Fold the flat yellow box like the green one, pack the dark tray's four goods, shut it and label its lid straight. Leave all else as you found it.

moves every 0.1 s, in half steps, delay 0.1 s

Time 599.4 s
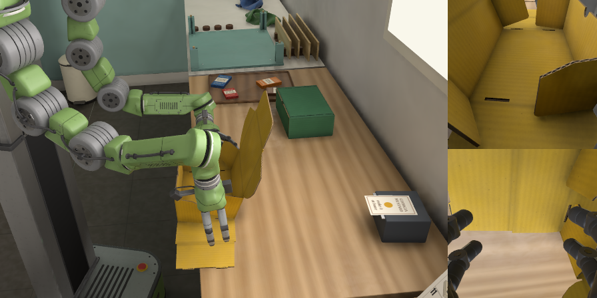C533 R486689467507598517483484597090t518445647i518551647m482551647r482449647e414645491 L481698548508526404400502492126t518593634i518408635m482411637r482589637e399669610

R484468535492448498500t500508500i500495500m500495500r500505500
R488478543494448498500t500510500i500495500m500496500r500505500
R491486553494448498500t500510500
R491494561494448498500t500500501i500493500m500493500r500507500
R492500565492448498500t500501500i500499500m500499500r500501500
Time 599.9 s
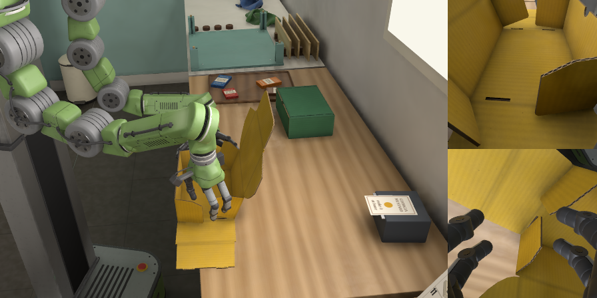C533 R482681477502599513439491579068t518457647i518540647m482541647r482459647e412639497 L481698548508526404400502492126t519593634i518408635m482411637r482589637e400669610

R492500565492448498500t500502500i500498500m500498500r500502500
R492500565494448498500t500511499i500490499m500490499r500510499
R492500565494450498500t500503500i500502500m500502500r500498500
R492500567494450496500t500494500i500509500m500509500r500491500
R492502565494448496500t500488500i500515500m500515500r500485500
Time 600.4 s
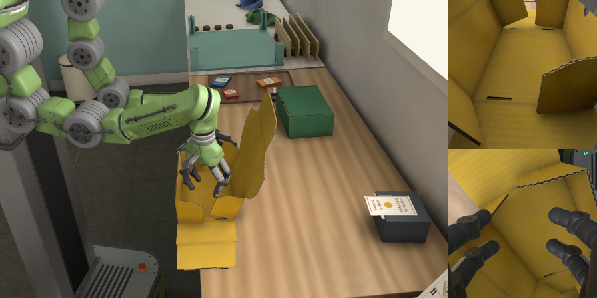C533 R481681494499600506409497541054t518463647i518533646m482533646r482467646e408638505 L481698548508526404400502492126t519593634i518409635m482411637r482589637e400669610

R491514561494452498500i500511500 Li500499499m500498498r500502498
R493540556494458498500
R494566542496468498500 Li500498499m500498499
R497584522
R498582508
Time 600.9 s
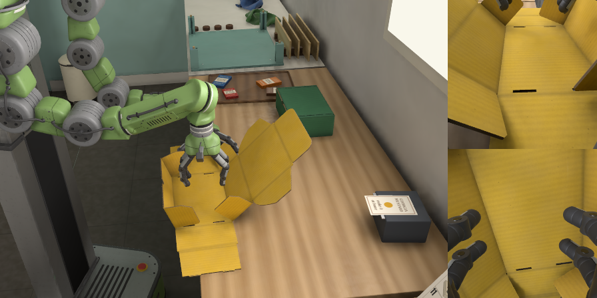C533 R479689509500600499400500501080t518452647i518548647m482548646r482452646e404643512 L481698548508526404400502492126t519592635i518409635m482409635r482591635e400669610

R498562502
R498542500
R496534500
R496526500
R494522500
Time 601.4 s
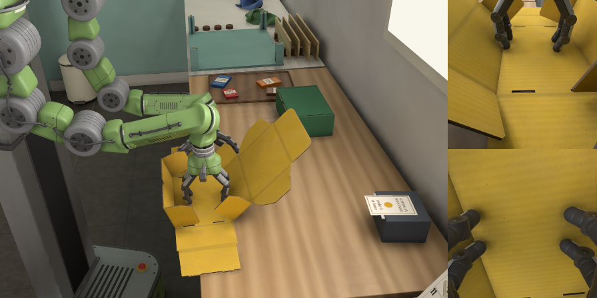C533 R480704511500600500400500500082t518452647i518549646m482549646r482452646e403650512 L481698548508526404400502492126t519592635i518408635m482408635r482591635e400669610

Ri500499501r500499501
Rm500500501r500499501
hold
Ri500498501 L499500510
R494520500500500500500m500499501r500498501 L496502532
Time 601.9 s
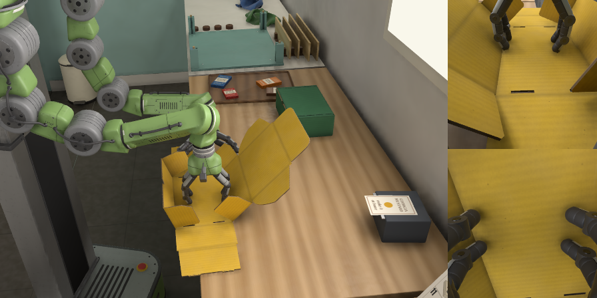C533 R480705511500600500400500500082t518452647i518550646m482549646r482453646e403650512 L481698548508526404400502492126t519592635i518408635m482408635r482591635e400669610

Rr500497501 L495500554500500502500t500493505i500504503m500506504r500495504
Ri500497502m500498502 L496498568500500508500t500487509i500510507m500512508r500490508
L502492576503498518500t500486509i500513509m500513509r500488508
R494522500 L513484581504498530500t500488507i500513508m500512508r500487508
R494520500i500497501r500496501 L526478573504496538500t500492503i500512506m500505503r500493504
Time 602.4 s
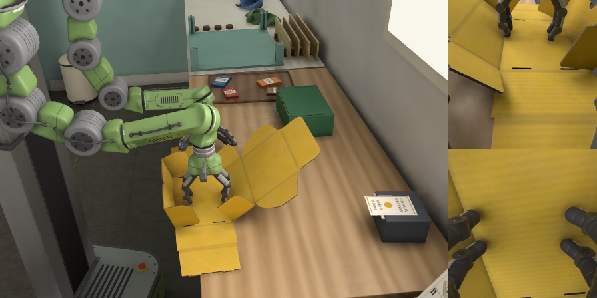C533 R480704511500600500400500500082t518452647i518549647m482549647r482453647e404649512 L480698563508527404400496491126t519581643i518416641m482418642r482584641e400669611

R494514504500504500500 L541476550507496546500t499500500i500505503m500507503r500495503
R497510510500508498500 L552478525509496550500t500501500i500504502r500495502
R499510522500514498500 L558478505507496550500t500501500
R502510528500520500500i500498500 L558480495507494548500t500497501
R502510532500524500500m500498500 L558480493507494548500t500496501i500508502m500507502r500494502
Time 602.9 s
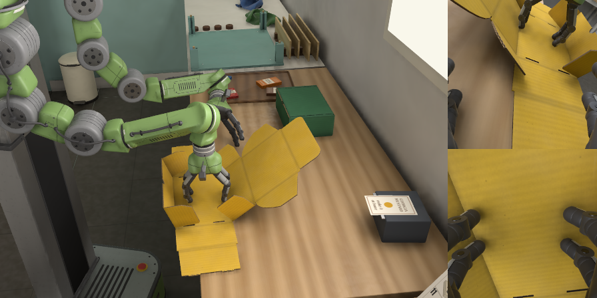C533 R480704512500600500400500505080t518452647i518548647m482549647r482450647e404650513 L491692574498533406411457486126t519575646i518426646m482427647r482574646e417664616

R500510532500524500500r500498500 L558482493507494550500t500498500i500501500m500501500r500499500
R500510532500522500500m500498500 L560482491509494550500m500499500r500501500
R499504524500516500500i500501500 L560482491509494546500m500497499
R495490510 L554482491506496542500
R486480493500496500500i500502500 L540488494506496532500
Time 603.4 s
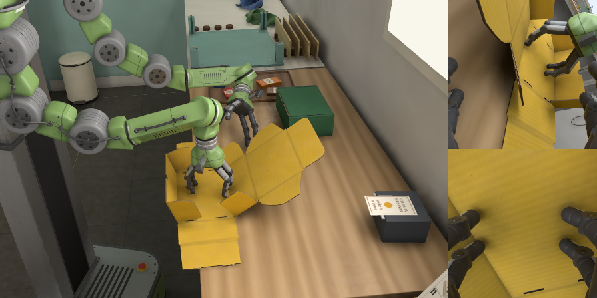C533 R481704520500600500403500523079t518452647i518546647m482548647r482450647e405650515 L507687572487536407440423479126t519572646i518428647m482428647r482572647e440651618

R470480474500484498500m500501500r500501500 L516492497
R466488470500480500500r500502499 L498496498502498502500
R477494481
hold
R500502498500500500500 L500500500500500500500
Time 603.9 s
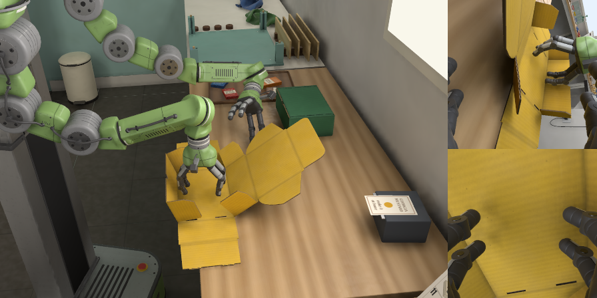C533 R476701516500600500401500514080t518451647i518548647m482548647r482451647e400650514 L512686571483536408452416476126t519572646i518428647m482428647r482573647e448645618

hold
hold
hold
L494496498
R494498498 L492496496
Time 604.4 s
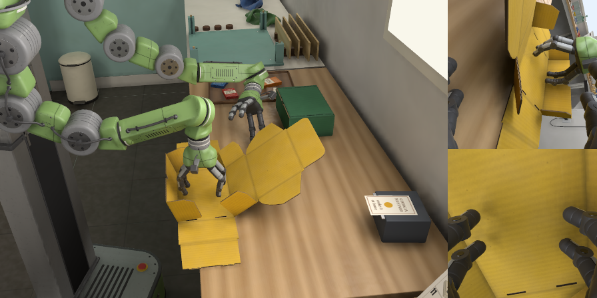C533 R477701516500600500401500514080t518451647i518548647m482548647r482451646e400650514 L512686571483536408452415476126t519572646i518428647m482428647r482573647e448645618

L494496496
hold
hold
hold
R494468496t500502500i500499499m500499499r500503500
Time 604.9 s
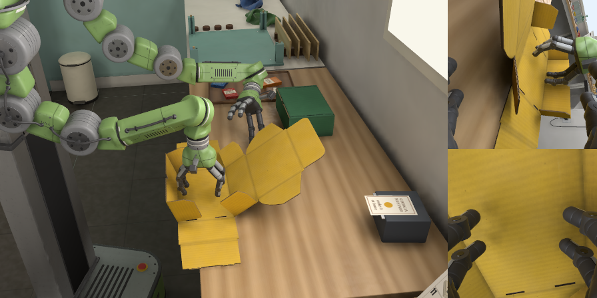C533 R476701515500600500401500514080t518451647i518548647m482548647r482451646e399650514 L512686571483536408452416476126t519572646i518428647m482428647r482573647e447646618

R490434493t500508500i500493499m500493499r500508500
R479416491500496500500t500512500i500488500m500489500r500513500
R465418488500492500500t500510500i500488500m500488500r500512500
R439444481500484500500t500511500i500488500m500488500r500512500e452464495 Le504500500
R416474475500476502500t500511500i500488500m500488500r500512500
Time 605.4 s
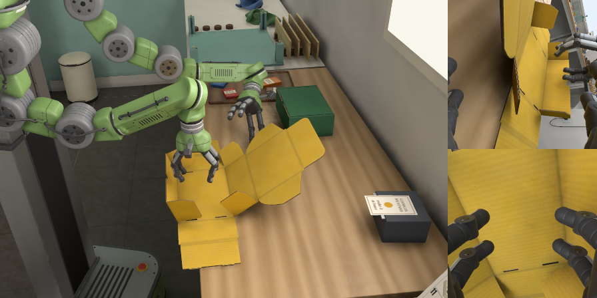C533 R472686514501600500401501511060t518462647i518538647m482538647r482462646e397643513 L512686571483536408452416476126t519572646i518428647m482428647r482573647e447646618

R412496473500474502500t500503500i500496500m500496500r500504500
R425510476500478502500t500510498i500485497m500485497r500515497
R453524487500486502500t500504500i500497500m500497500r500503500
R480536493500492502500t500507498i500492498m500491498r500508498
R496542498t500514496i500482494m500482494r500518494 L500500500
